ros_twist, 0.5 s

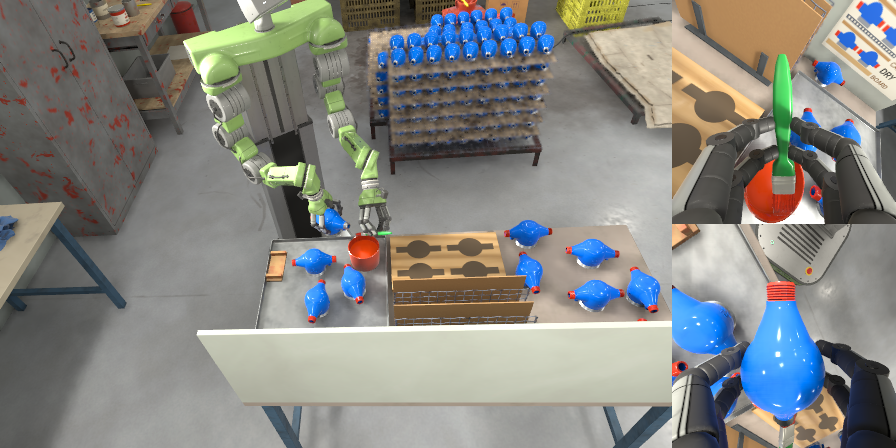R 413 -30 161, 2 22 -98, -52 83 17, 69, tips 19 -43 146, 18 42 146, -18 42 146, -18 -44 146. L 585 67 198, 67 -30 -68, -5 -93 36, 12, tips 18 12 146, 18 -16 146, -18 -11 146, -18 11 145. Base. Camera 1538 -411 1396, -65 23 -73, 45 88 -12

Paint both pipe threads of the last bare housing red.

right_twist: {linear: {x: 0.002, y: 0.003, z: -0.001}, angular: {x: -0.01, y: 0.01, z: -0.02}}
right_gripper: {position: 0.054}
right_thumb: {thumb_x: 0.000, thumb_y: 0.000, thumb_z: 0.000}
right_index: {index_x: 0.002, index_y: 0.000, index_z: 0.000}
right_middle: {middle_x: 0.000, middle_y: 0.000, middle_z: 0.000}
right_ring: {ring_x: 0.002, ring_y: 0.000, ring_z: 0.000}
left_twist: {linear: {x: 0.005, y: 0.073, z: -0.011}, angular: {x: -0.38, y: 0.54, z: 0.24}}
left_gripper: {position: 0.000}
left_thumb: {thumb_x: 0.000, thumb_y: 0.000, thumb_z: 0.000}
left_index: {index_x: 0.000, index_y: 0.000, index_z: 0.000}
left_middle: {middle_x: 0.000, middle_y: 0.000, middle_z: 0.000}
left_ring: {ring_x: 0.000, ring_y: 0.000, ring_z: 0.000}
cmd_vel: {linear: {x: 0.000, y: 0.000}, angular: {z: 0.000}}
